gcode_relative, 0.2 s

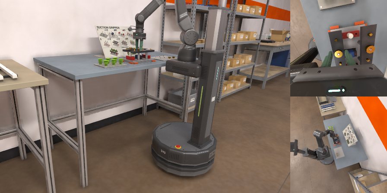R 352 245 963, 0 0 -100, 100 -9 0, 40. Base. Camera -880 1415 1153, 66 -68 -33, -70 -71 5

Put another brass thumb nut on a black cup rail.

G91 G1 X-0.1 Y-0.8 Z15.7 A0.2 B0.0 C0.5 S40.3
